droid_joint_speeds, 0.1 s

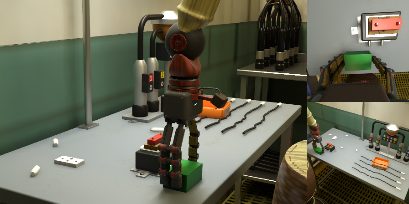R joints -6 2 35 122 0 21 4, 393 36 909, 0 0 -100, 3 -100 0, 96. Torso joints 251. Base. Camera -12 839 1259, 50 -84 -22, -86 -51 1

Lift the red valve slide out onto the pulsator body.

[-0.01, -0.17, -0.13, 0.07, 0.00, 0.23, 0.01, 0.28, 0.000, 0.000, 0.000, 0.00]
